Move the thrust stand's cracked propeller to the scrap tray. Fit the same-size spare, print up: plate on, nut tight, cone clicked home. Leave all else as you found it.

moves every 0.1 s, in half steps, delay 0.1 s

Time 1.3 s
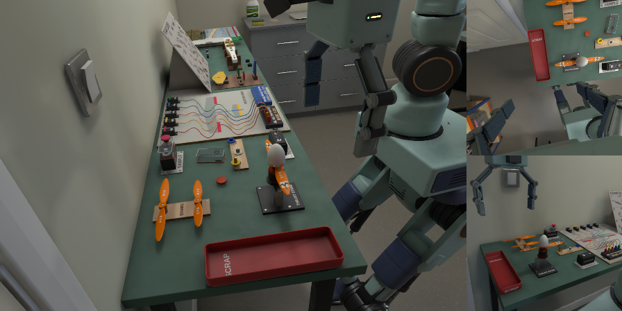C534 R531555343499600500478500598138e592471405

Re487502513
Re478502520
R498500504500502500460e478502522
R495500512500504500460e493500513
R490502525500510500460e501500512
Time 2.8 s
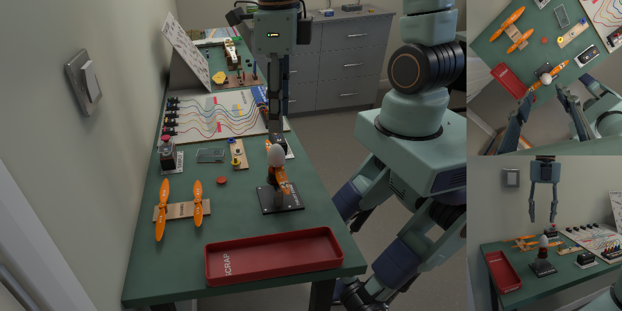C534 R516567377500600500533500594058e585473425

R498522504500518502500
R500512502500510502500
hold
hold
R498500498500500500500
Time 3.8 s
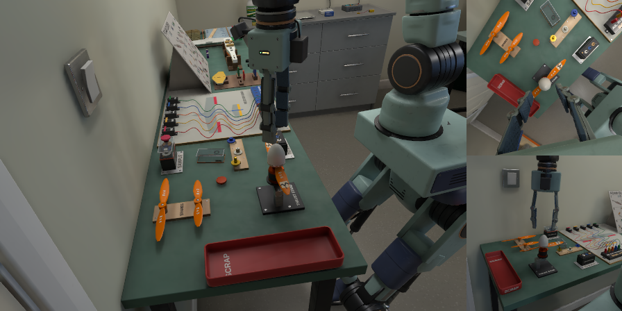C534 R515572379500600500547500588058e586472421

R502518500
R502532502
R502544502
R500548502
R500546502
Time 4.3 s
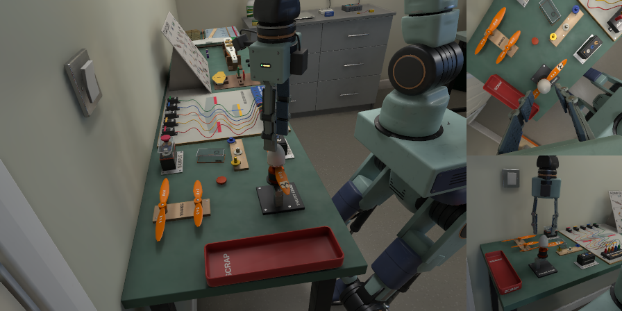C534 R515579379500600500547500588054e584473421

R500538500
R500526498
R500516500
R500510500
hold
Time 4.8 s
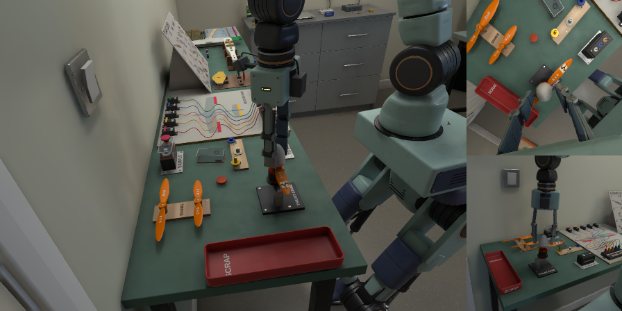C534 R515588379500600500547500588054e578475423

hold
R500500500500500500460
R500500500500500500460
R500500500500500500460
R500498500500500500460
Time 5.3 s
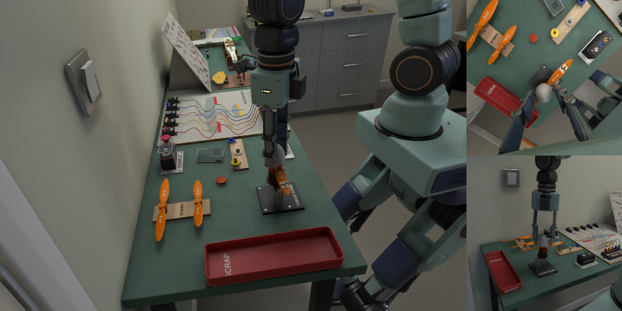C534 R515589379500600500547500588037e577475424

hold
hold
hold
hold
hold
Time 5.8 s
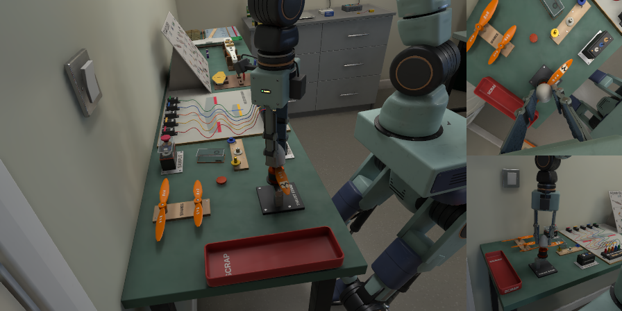C534 R515589379500600500547500588036e577475424

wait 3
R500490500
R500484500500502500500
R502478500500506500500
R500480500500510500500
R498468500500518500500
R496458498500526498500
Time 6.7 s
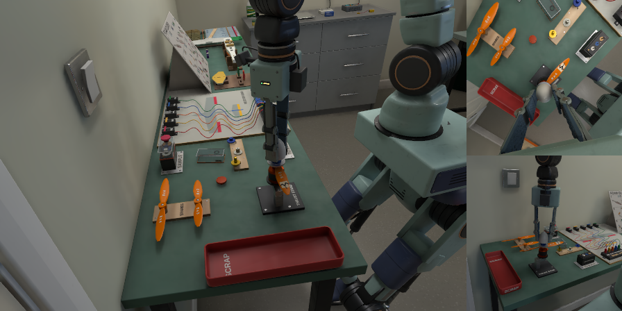C534 R515584379500600500551500586037e581473421

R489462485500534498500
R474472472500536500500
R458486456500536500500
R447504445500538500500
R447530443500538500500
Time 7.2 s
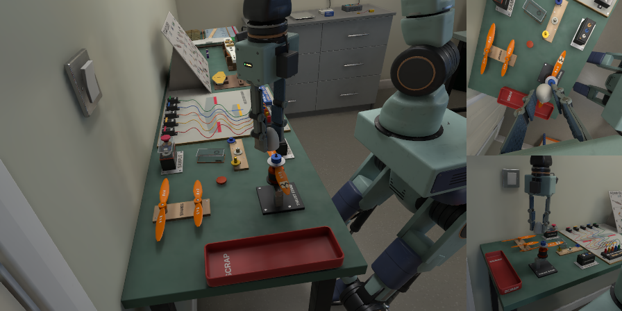C534 R508576372501600500577500564037e571476421

R453550447500538502500e410536494
R463570460500538502500e425534487
R472588471500538502500e435532482
R482596480500536504500e446530481
R489594487500532504500e453530484
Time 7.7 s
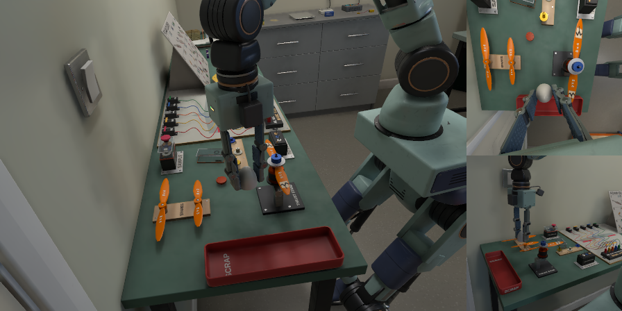C534 R498591361502600501593498536036e553484418

R495588493498524502500
R498576498498516502500
R500556500
R502536500
R500520502
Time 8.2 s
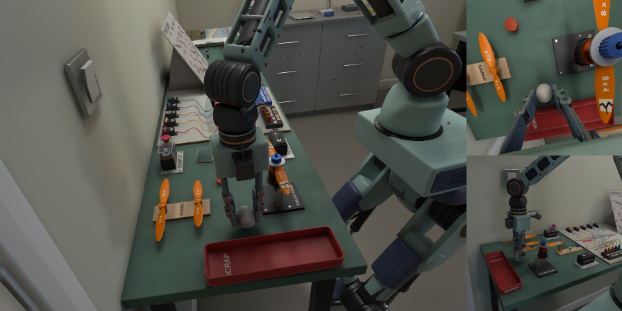C534 R497613359500600500599500517036e542492414

R500512500500500500518
hold
hold
hold
hold
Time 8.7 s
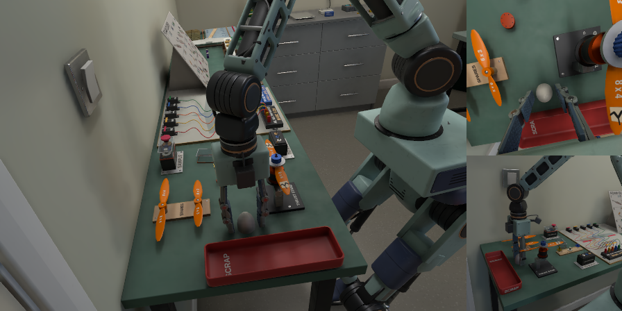C534 R497617359500600500599500517055e541493413

hold
hold
hold
R500502500
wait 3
R500490500
R500480500
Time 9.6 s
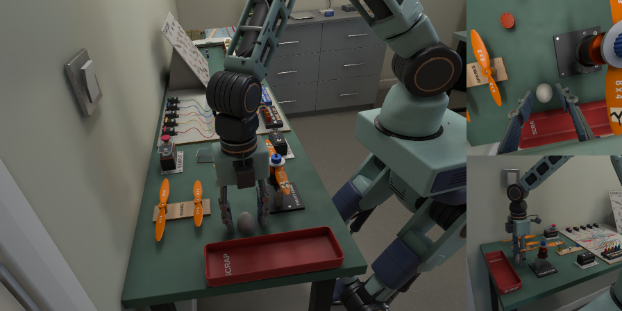C534 R497617359500600500599500517055e541493413

R500464500
R500450500500502500500e523482510
R502440500500510500500e529478509
R502438504500518500482e534476503
R506438505500528500500e538474499
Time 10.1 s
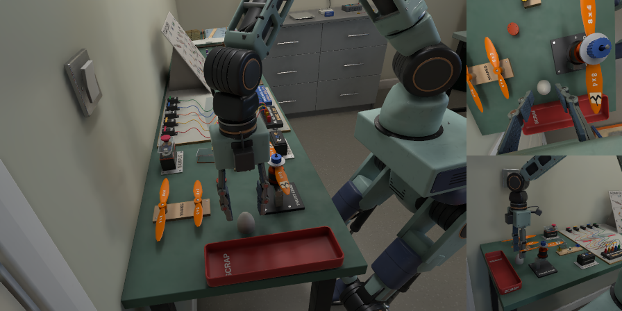C534 R497606360500600500599500514055e546488415

R507438507500536498500
R511438511500538498500
R515440515500538500500
R524446524502538500500
R529454531502536500500
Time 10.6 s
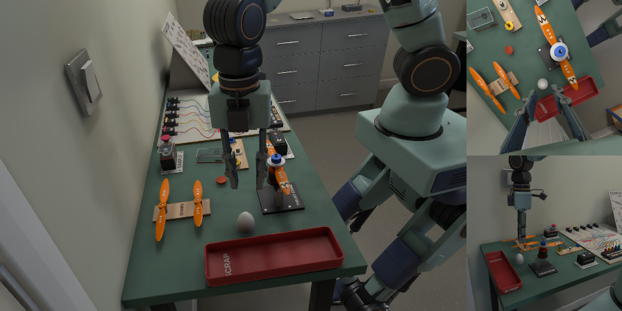C534 R499589362500600500598500482037e559480414

R535466537500538500500
R540478544500538498500
R542490546500538498500
R540500544500536498500
R533504535502532498500
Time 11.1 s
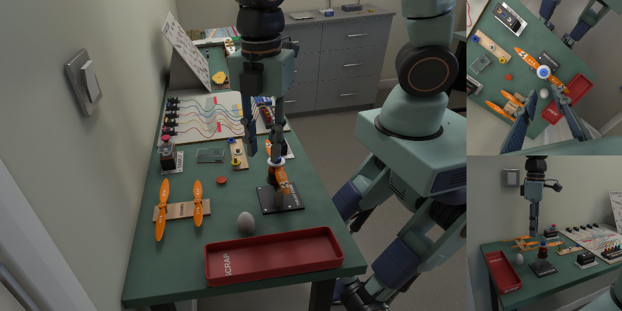C534 R509581373500600500586500448037e579473412

R524504524502526500500
R515504515500514500500
R509502509
R504500504
hold
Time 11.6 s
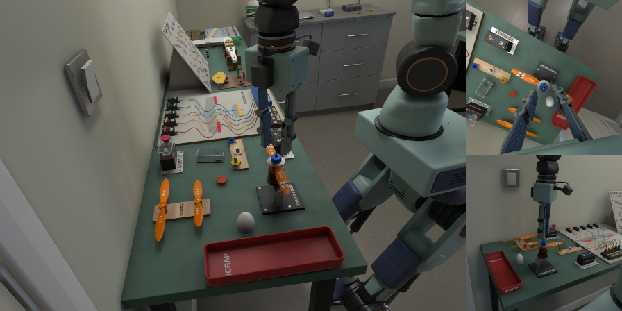C534 R515581379500600500574500433037e588471409

hold
hold
R498510500
R498520502
R500528502
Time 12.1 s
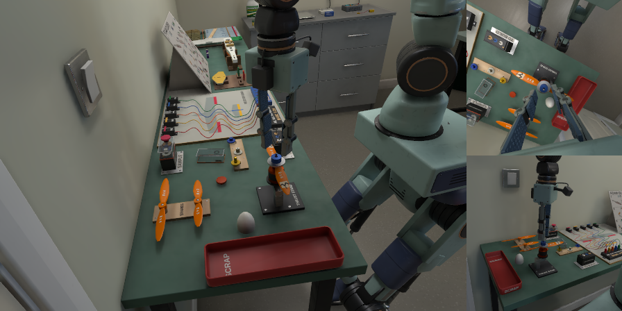C534 R515583379500600500574500433037e587472409

R500530502500502500500
R500522500
R500512500
R500506500
R500502500
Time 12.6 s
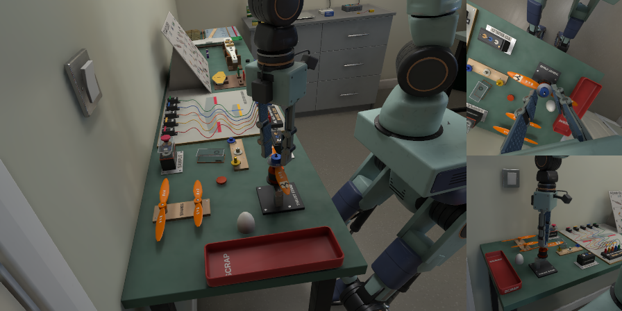C534 R515589379500600500574500433037e583472411

hold
R500500500500500500463
R500500500
hold
hold
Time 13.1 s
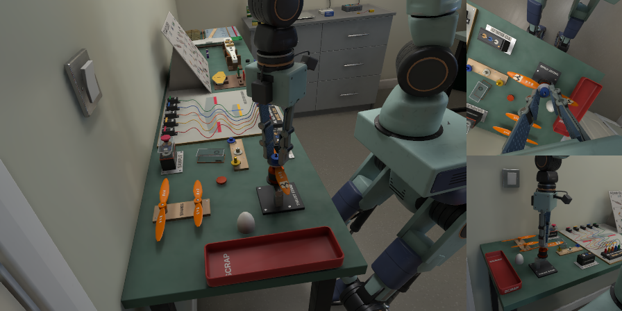C534 R515589379500600500574500433021e583472411

hold
hold
hold
hold
R500500500500484500500
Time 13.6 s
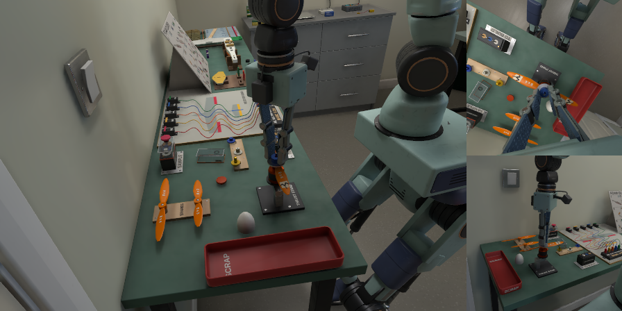C534 R515589379500600500574500433020e583472411

R500500500500466500500
R500500500500438500500
R500500500500412500500e497500510
R500500500500398500500
R500500500500392500500
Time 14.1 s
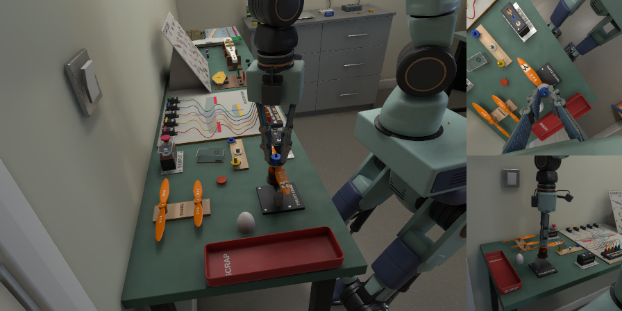C534 R515589379500600500598500481020e582472412

R500500500498390500500
R500500500498390500500
R500500500498390500500e497502512
R500500500498390500500
R500500500498390500500
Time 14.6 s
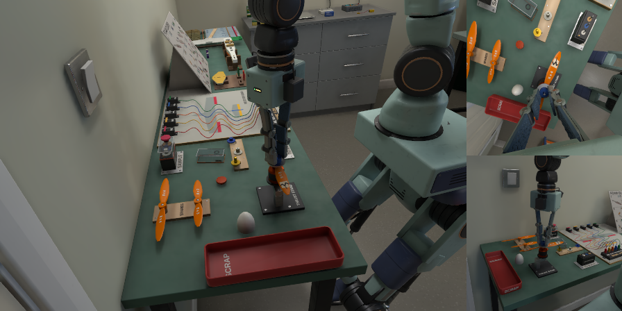C534 R515589379500600500558500581020e581473414

R500500500500390500500e492502517
R500500500498390500500
R500500502498388498500
R500500500500388500500e485506527
R500500502498390500500
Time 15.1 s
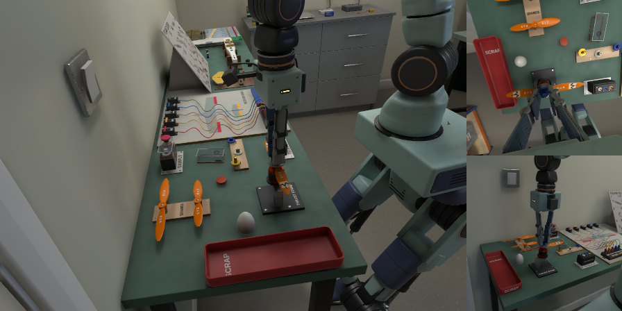C534 R515589379500600501469499595020e580473418

R500500502498390498500
R500500502500390498500e471516552
R500500502498390498500
R500500502498390498500
R500500502498390498500
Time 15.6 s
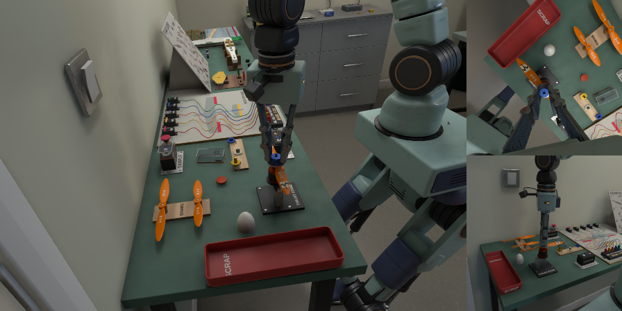C534 R515589379500600500402499522020e574477430

R500500502498388498500e453542570
R500500502500390498500
R500500502500390498500
R500500502500396498500
R500500504500404498500
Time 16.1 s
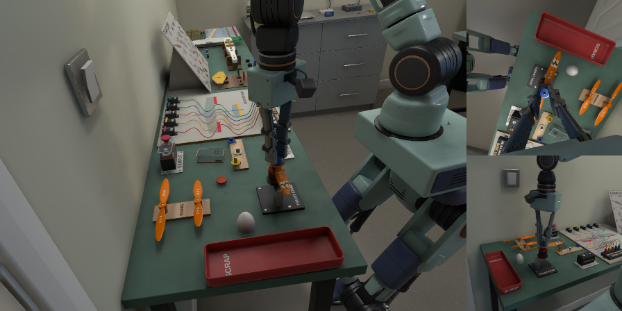C534 R515588379499600500440500420020e560490449

R500500504500428496500
R500500502500454498500
R500500502500478498500
hold
hold
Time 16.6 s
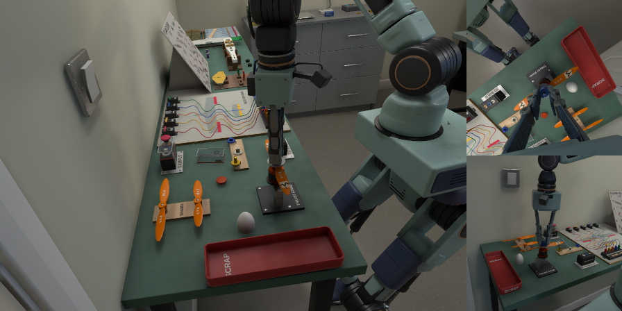C534 R515588379500600500475500403020e555496454

R500500502502502500510
hold
hold
hold
R502500500500502498500
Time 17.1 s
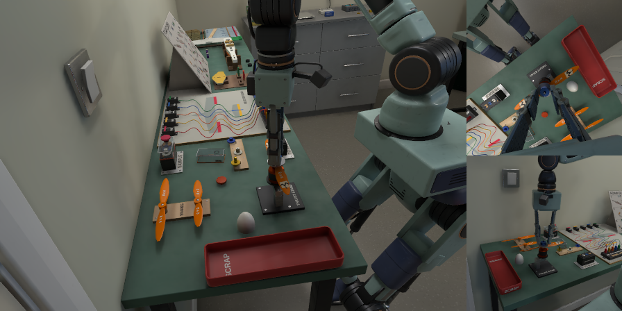C534 R515588379500600500475500403030e555496454

R500500500500514498500
R500500500500534500500e509488491
R500500498500562502500
R502500500500586500500
R500500500502602500500
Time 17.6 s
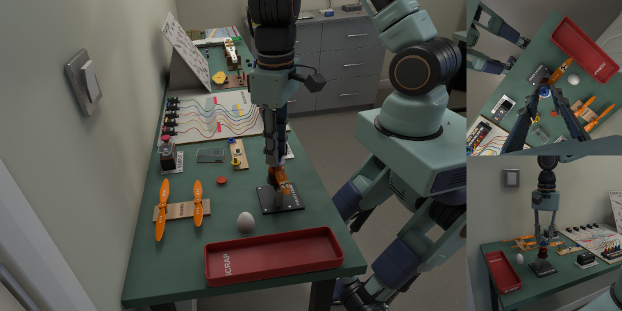C534 R515588379500600500443500418030e558492451

R498500500502608500500
R500500498500610500500
R500500500500610502500
R500500500502610502500
R500498498500610500500e536472441
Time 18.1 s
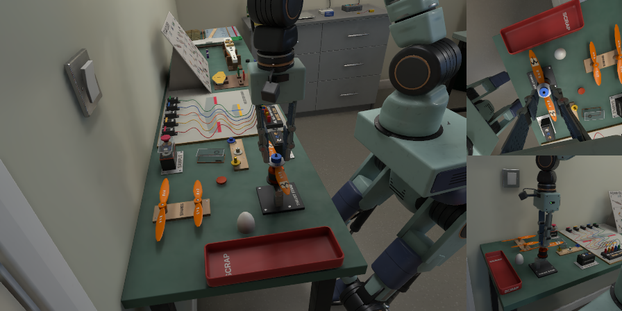C534 R515589380500600501401500516030e572478432

R500498498500610500500
R500500502500610500500
R500500500500608500500
R500500500502608500500e515492467
R500500500502610500500
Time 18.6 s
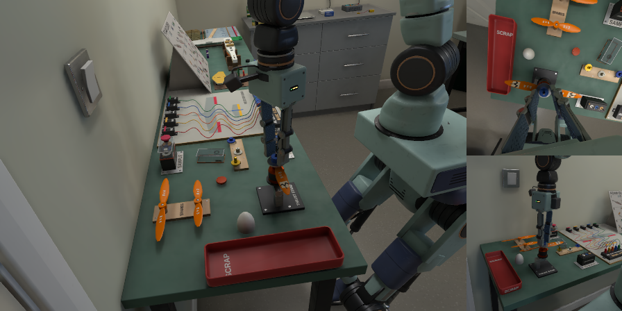C534 R515588379500600500464500593030e579473419

R500500500500610500500
R500500498500610500500
R500500500502610500500
R500500500502610500500
R500500500500610500500
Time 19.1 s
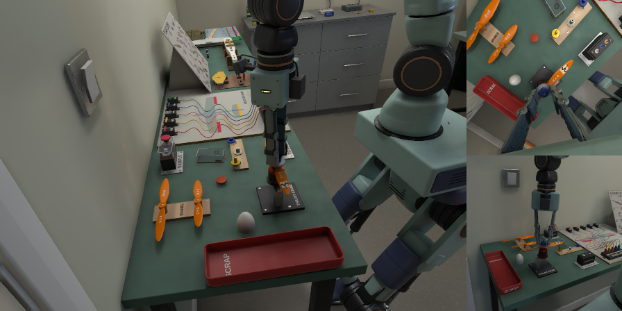C534 R515588379500600501554499584030e581473414

R500500500500610500500
R500500500502610500500
R500500500502610500500e502500498
R500500500500610500500
R500500502500608500500
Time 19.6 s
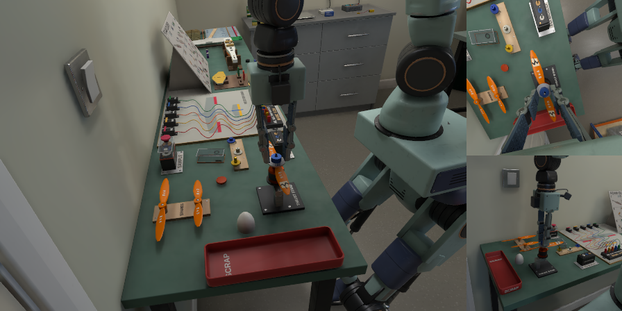C534 R515588379501600500599499486030e582472412

R500500500502598500500
R500500498502572500500
R500500500500546500500
R500500500500522500500
hold
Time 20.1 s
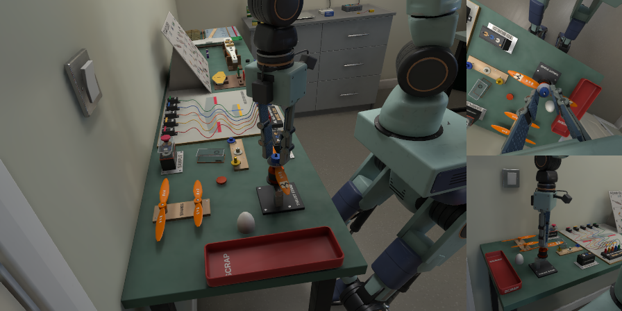C534 R515588379500600500575500434030e583472411

R500500500500500500500
R500500500500500500470
hold
hold
hold
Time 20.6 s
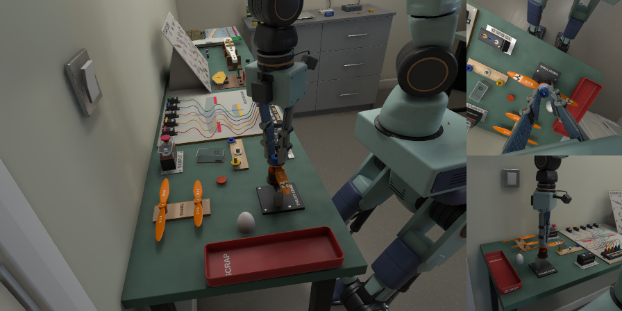C534 R515588379500600500574500433020e583472411

hold
hold
R500500500500498500500
R500500500500486500500
R500500500500468500500
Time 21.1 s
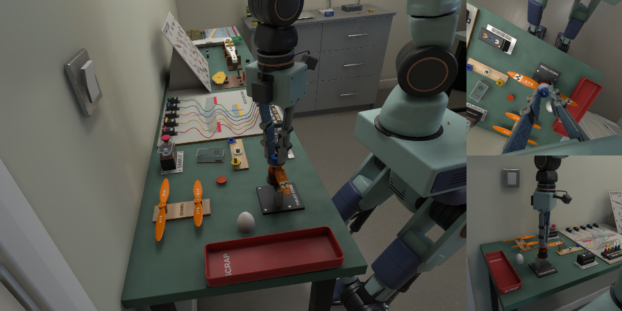C534 R515588379500600500575500434020e583472411

R500500500500438500500
R500500500498412500500
R500500500498398500500e497500510
R500500500498392500500
R500500500498392500500
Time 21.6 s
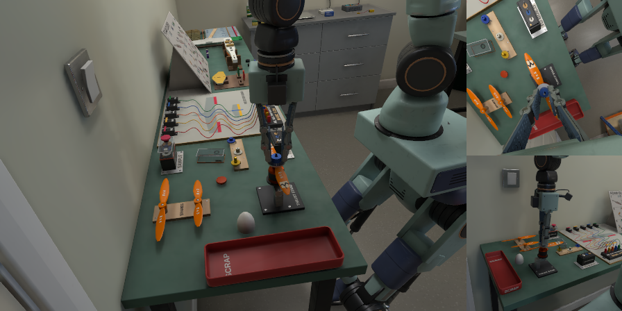C534 R515588379500600501600500501020e582472412

R500500500498390500500
R500500500498390500500e493502513
R500500500498390500500
R500500500498390498500
R500500500498388498500
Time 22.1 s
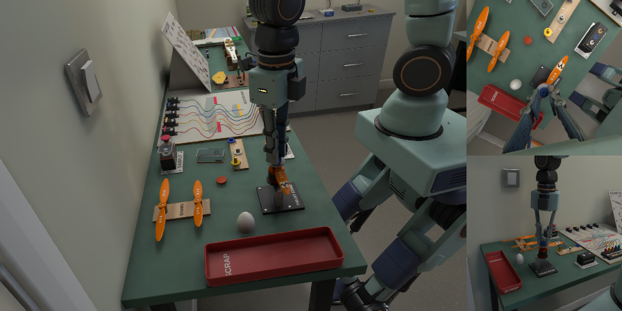C534 R515588379500600501550500587020e582472414

R500500500498390500500
R500500500498388500500e490504523
R500500500498388498500
R500500500498390498500
R500500500498390498500e480512540
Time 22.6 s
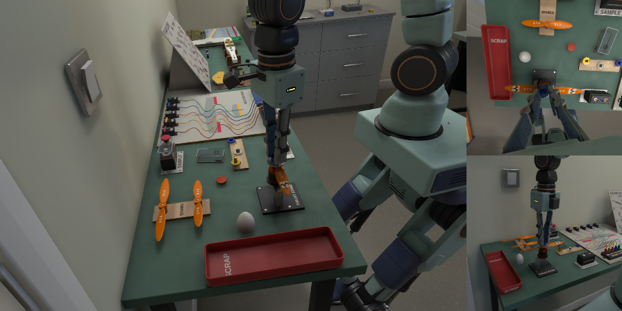C534 R515588379500600501450499587020e579473419

R500500500498390498500
R500500500498390498500e466520561
R500500500498390498500
R500500500498390498500
R500500500498390496500
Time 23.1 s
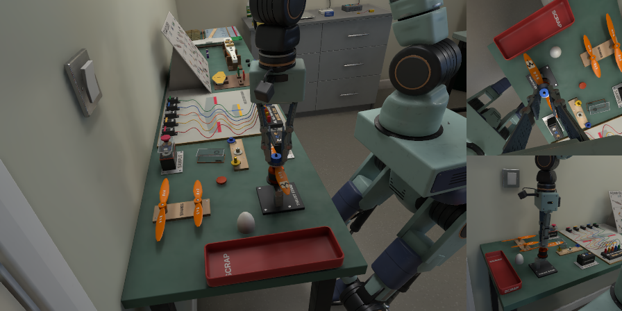C534 R515588379499600501400499500020e573477432

R500500500498390496500
R500500500498390496500e448552566
R500500500500394496500
R500500500500404498500
R500500500500428498500
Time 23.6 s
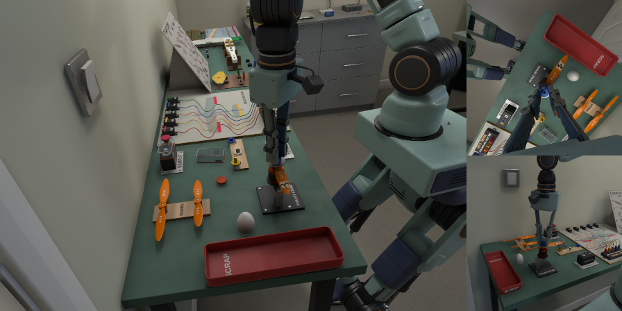C534 R515588379499600500447500415020e561489448

R500500500500454498500
R500500500500478498500
hold
hold
R500500500500500498510
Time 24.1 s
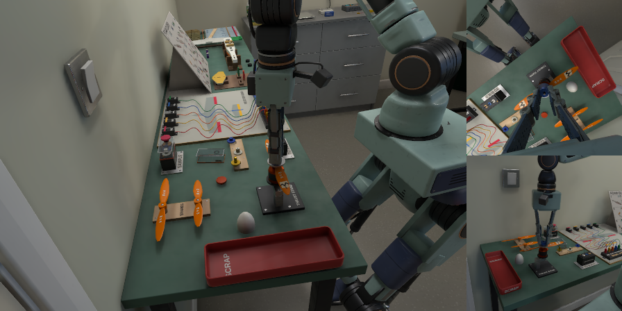C534 R515588379500600500475500403020e556495453

hold
hold
hold
R500500500500502500500
R500500500500516500500
R502500500502534500500
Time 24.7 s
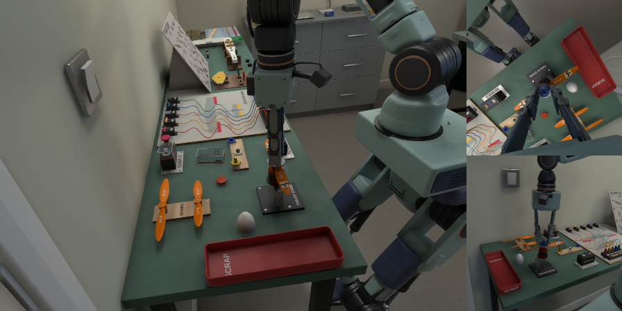C534 R515588379500600500473500404030e556494453

R502500500502562500500
R500500500500586500500e531462465
R500500500500600500500
R500500500502608500500
R500500500502612502500
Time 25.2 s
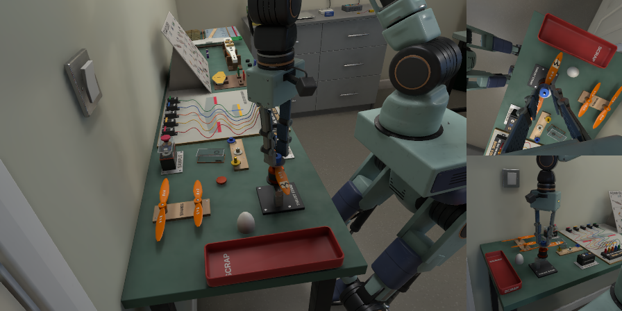C534 R515588379501600500422501437030e563486445

R500500500500612502500
R500500500500610500500e539470443
R498500500500610500500
R498498500502610500500
R500498500502610500500
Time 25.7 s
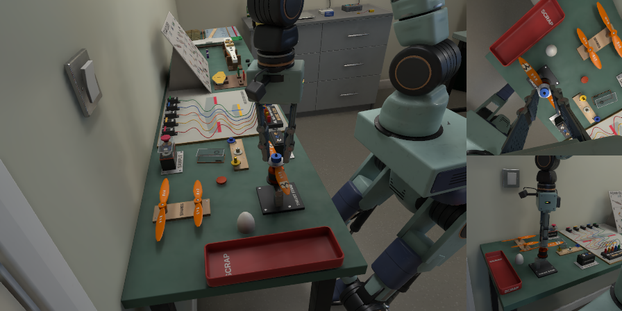C534 R515588379500600500411500546030e576475425

R500500500500608500500e522488462
R500500500500608500500
R500500500500610500500
R500500498502610500500
R502500500502608500500
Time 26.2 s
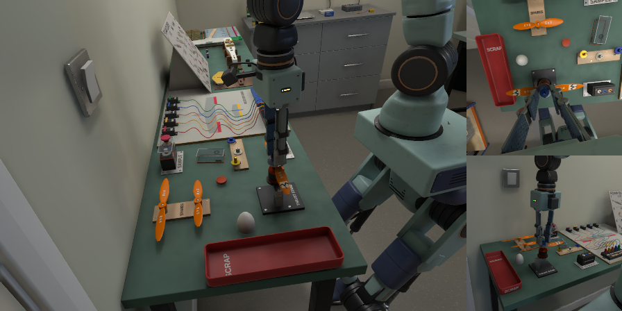C534 R515588379500600500485500599030e580473417

R500500502502610500500
R500500500500610500500e505498494
R500500500500610500500
R500500502502610500500
R500500500502610500500
